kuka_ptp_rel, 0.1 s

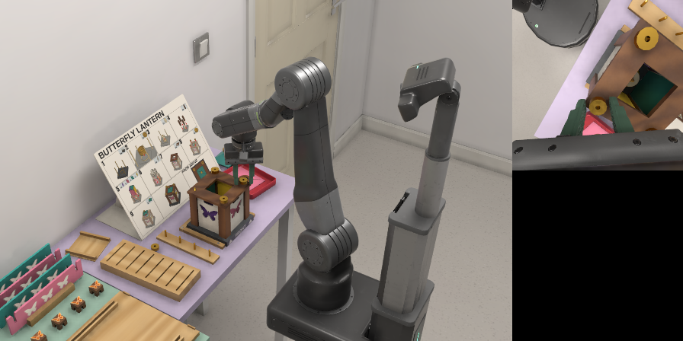R joints 15 22 101 0 57 -142, 420 -165 164, 0 0 -100, 80 60 0, 34. Torso joints 489. Base. Camera -444 1200 1378, 42 -69 -59, -85 -52 1

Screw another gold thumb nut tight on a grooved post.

PTP_REL {A1 0.00, A2 0.03, A3 0.00, A4 0.03, A5 0.00, A6 -6.58}
GRIP(0.0)
